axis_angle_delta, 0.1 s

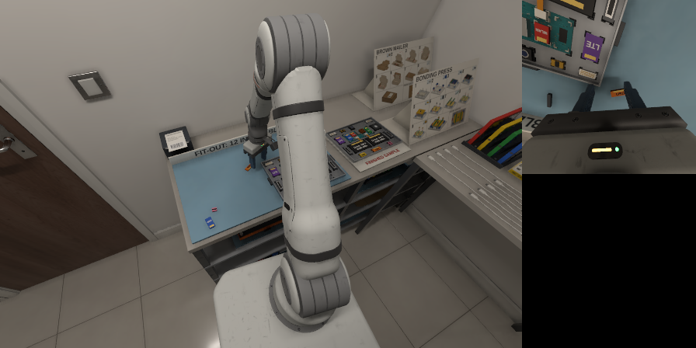R 551 -32 55, 0 -1 -100, -52 86 -1, 54. Base. Head -17 52. Camera -4 128 697, 59 -18 -78, -29 -96 0

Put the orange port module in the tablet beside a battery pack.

position: 1.2 3.0 -1.0; rotation: 0.09 -0.03 1.00 5.0
